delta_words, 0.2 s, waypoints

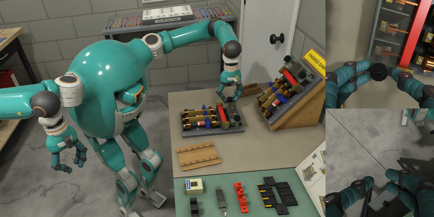R -345 599 565, 0 100 0, 63 0 78, 17, tips 0 -17 145, 12 16 146, -12 16 147. L 226 695 989, 0 100 1, -98 0 -20, 31, tips 0 25 146, 12 -23 146, -12 -24 147. Base. Camera 772, -6 59 81, 99 11 0

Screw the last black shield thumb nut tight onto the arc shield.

R right 0 close 1t500501500i500499500m500499500 L right 1 down 1 ccw 30 open 1t500501500i500500500m500499500
